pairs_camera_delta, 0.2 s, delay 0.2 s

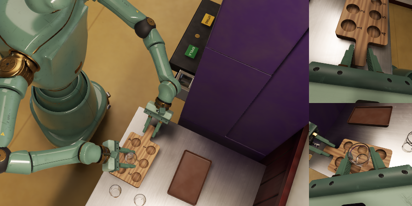R -89 219 1441, 77 21 60, 5 92 -39, 45. L -20 122 1559, -40 87 30, -89 -45 13, 33. Camera 1495, 7 -40 -91

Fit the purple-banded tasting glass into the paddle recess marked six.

R: position x=-37 y=+28 z=+5 rotation rx=-0.6 ry=+3.0 rz=+7.1 grip=-10 | L: position x=+0 y=+0 z=+0 rotation rx=+0.0 ry=+0.0 rz=+0.1 grip=-10
